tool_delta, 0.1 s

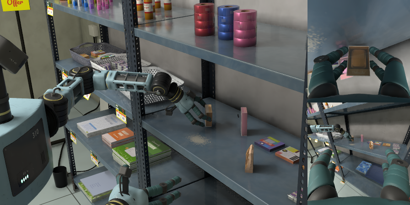R -44 529 853, 43 8 90, 90 4 -44, 112, tips 19 -66 131, 19 66 131, -19 66 131, -19 -66 131. L 151 659 1512, 71 69 15, 5 -26 97, 44, tips 19 30 131, 19 -30 131, -19 -32 132, -19 31 131. Camera 707, -2 36 93, 100 7 0

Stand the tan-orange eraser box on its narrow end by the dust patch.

R500500500500500500500 L487484512506495468499t500500501i500500500m500508499r500494499
